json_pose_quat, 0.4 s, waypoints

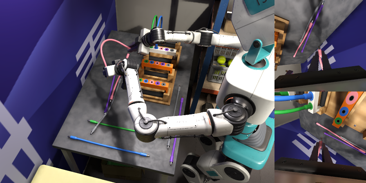R 689 -38 194, 70 -11 -71, -38 79 -49, 13. L 693 173 182, 70 -18 -69, 44 87 22, 13. Base. Camera 62 847 1120, 35 -53 -77, -84 -55 0
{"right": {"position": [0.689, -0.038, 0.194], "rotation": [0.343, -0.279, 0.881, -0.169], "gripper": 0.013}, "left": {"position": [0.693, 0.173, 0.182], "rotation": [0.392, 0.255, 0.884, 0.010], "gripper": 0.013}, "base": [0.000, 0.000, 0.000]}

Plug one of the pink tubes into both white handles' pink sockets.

{"right": {"position": [0.689, -0.039, 0.195], "gripper": 0.000}, "left": {"position": [0.693, 0.172, 0.183], "rotation": [0.393, 0.255, 0.884, 0.011], "gripper": 0.000}, "base": [-0.104, 0.010, -0.200]}
